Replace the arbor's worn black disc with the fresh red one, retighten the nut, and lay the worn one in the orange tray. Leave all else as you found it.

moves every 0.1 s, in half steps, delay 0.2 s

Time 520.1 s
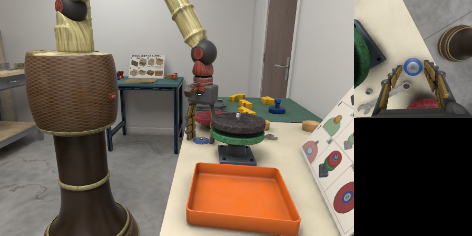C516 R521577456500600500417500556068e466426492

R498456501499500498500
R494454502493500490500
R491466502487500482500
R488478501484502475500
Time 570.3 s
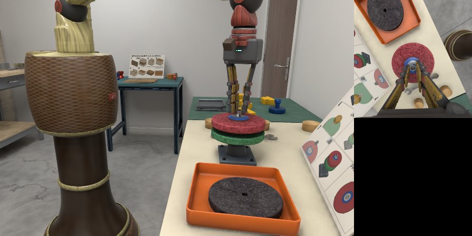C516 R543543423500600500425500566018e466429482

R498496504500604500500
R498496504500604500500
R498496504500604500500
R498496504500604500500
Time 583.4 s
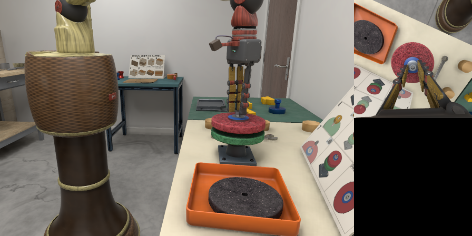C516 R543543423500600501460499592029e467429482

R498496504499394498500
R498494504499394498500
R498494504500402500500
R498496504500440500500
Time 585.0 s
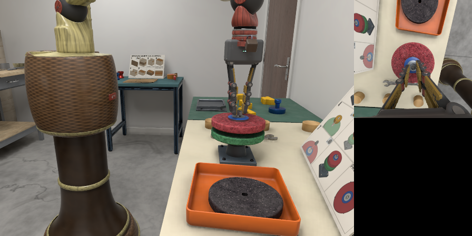C516 R543543423500600500400500498019e467429482

R498494504500544500500
R498496504500584500500
R498496504500602500500
R498496504500606500500
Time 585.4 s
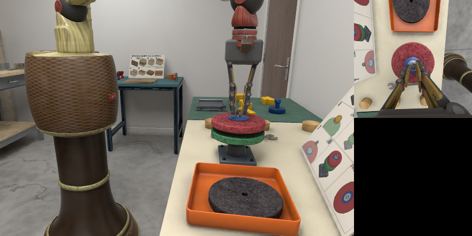C516 R543543423500600500405500531018e467429482

R498496504498606501500
R498496504498606501500
R498494504500606500500
R498494504500604500500
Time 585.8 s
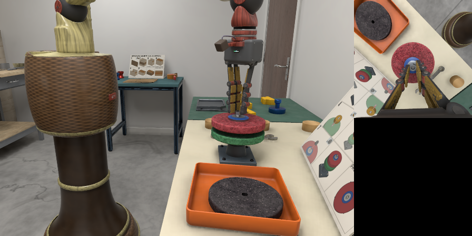C516 R543543423500600500448500585018e467429482

R498494504500604500500
R498494504500606500500
R498494504500606500500
R498494504500606500500
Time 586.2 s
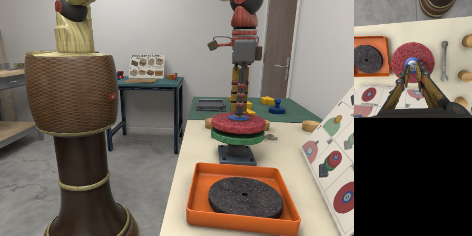C516 R543543423500600500534500594018e467429482

R498494504501606502500
R498494504501606502500
R498494504498606501500
R498494504498606501500
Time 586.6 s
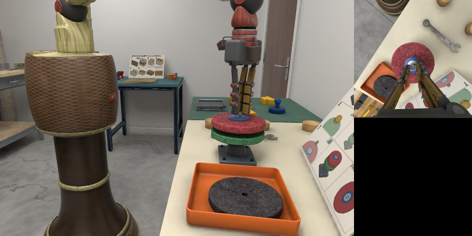C516 R543543423500600501592500540018e467429482

R498494504500604500500
R498494504500604500500
R498494504500606500500
R499494506498606501500
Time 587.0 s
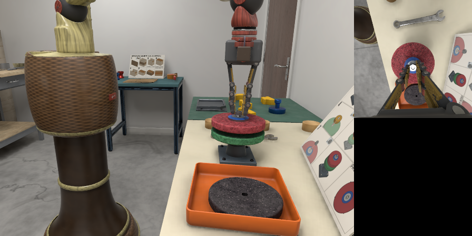C516 R543543423500600500596500472018e467429482

R499494506498606501500
R499494506500606500500
R498494504500606500500
R498494504500606500500
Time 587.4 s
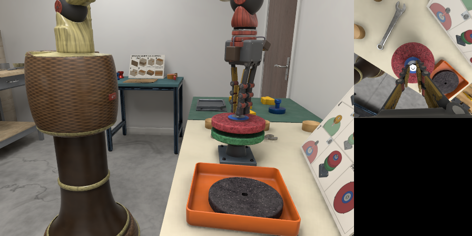C516 R543543423500600500546500411018e467429482

R498494504500604500500
R500494503500598500500
R500494503500562500500
hold
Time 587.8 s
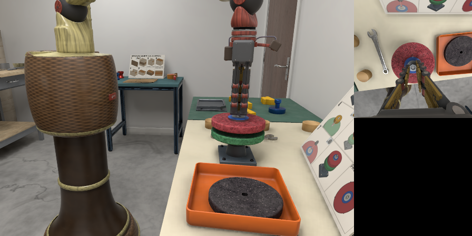C516 R543543423500600500469500405018e467429482

hold
R500494503500500500500
hold
R500494503500500500510
hold
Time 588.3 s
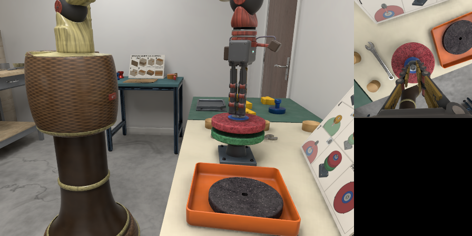C516 R543543423500600501451501413018e467429482

hold
hold
hold
hold
R495496504500492500500
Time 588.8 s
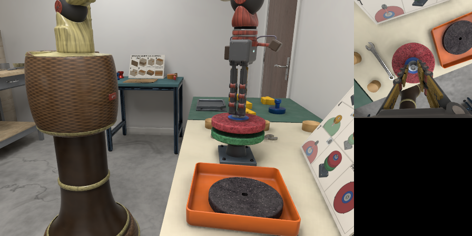C516 R543543423500600501451501413029e467430482

R496496505500454500500
R498496504499414498500
R500496503499398498500
R497496502500396500500
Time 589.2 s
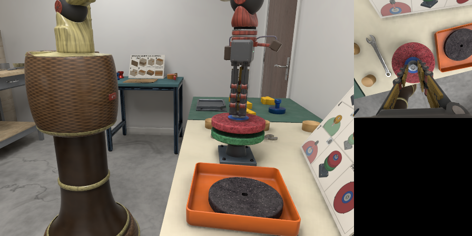C516 R543543423500600501474500404029e467430482

R497496502502394499500
R497496502502394499500
R497496502500394500500
R498496504499394498500
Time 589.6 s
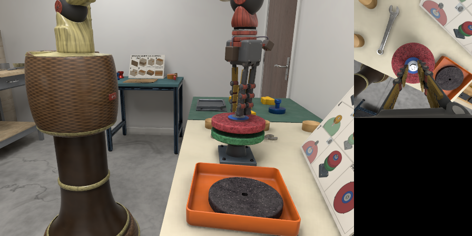C516 R543543423500600501551500414029e467430482

R498496504500394497500
R498494504502394499500
R497496502500396500500
R497496502500396500500
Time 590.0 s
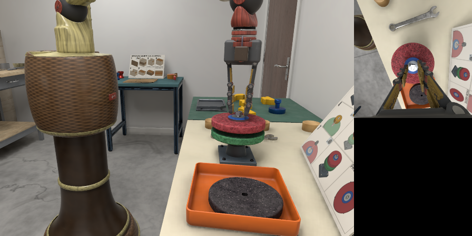C516 R543543423500600500597500477029e467429482

R498496504500394500500
R498496504499394498500
R498496504500394497500
R497496502502394499500
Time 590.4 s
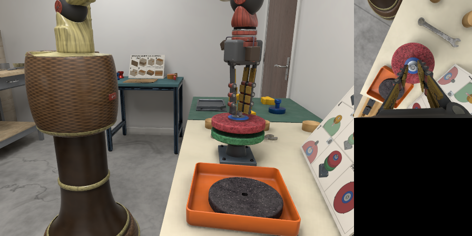C516 R543543423500600500584500554029e467429482

R497496502500394500500
R498496501500394500500
R500494503500396500500
R498496504499396498500
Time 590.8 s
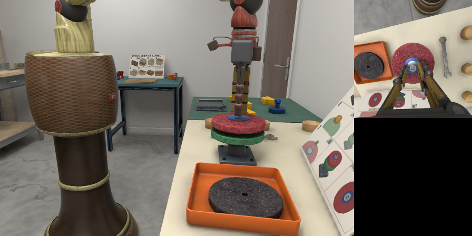C516 R543543423500600501519499598029e467429482

R498496504500394497500
R498494504502394499500
R497496502500394500500
R497496502499394498500
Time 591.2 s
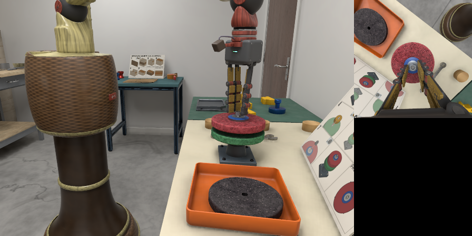C516 R543543423500600501442499582029e467429482

R498496504499394498500
R498494504500402497500
R498496504500440500500
R497496502500480500500
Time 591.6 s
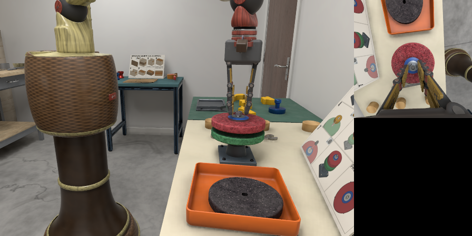C516 R543543423500600500400500507029e467429482

hold
hold
R498496504500500500481
hold
hold
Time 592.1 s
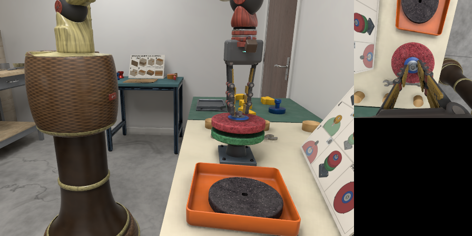C516 R543543423500600501400500498029e467429482

hold
hold
hold
hold
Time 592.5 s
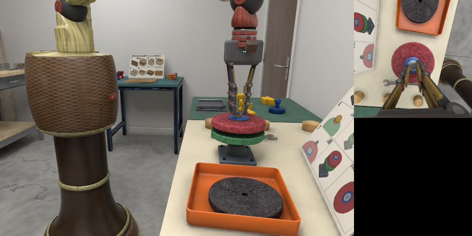C516 R543543423500600501400500498019e467429482

hold
R497496502500508500500
R497496502498546501500
R497496502498584501500
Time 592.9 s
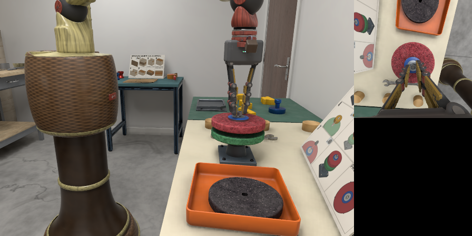C516 R543543423500600501400500498018e467429482

R497496502498602501500
R497496502498606501500
R497496502498606501500
R497496502500606500500
